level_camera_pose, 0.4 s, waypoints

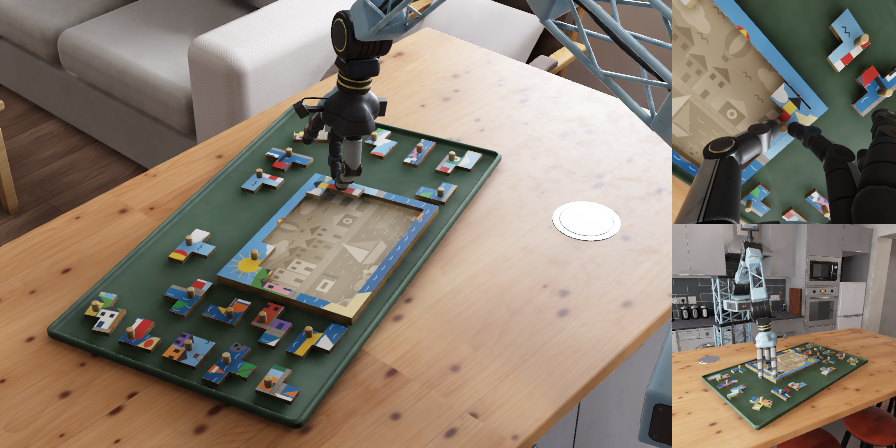R -21 1100 1692, -16 99 -1, -27 -3 96, 9, tips 0 -17 176, 30 116 164, 0 15 178, -30 116 164. Base. Camera 1160, -1 58 81, 100 3 0
R495775673484599499473497596009t500500500i500500500m500500500r500500500 B500500500

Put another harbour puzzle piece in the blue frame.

R494777674484599499473497596005t500501500i500501499m500497499r500501499
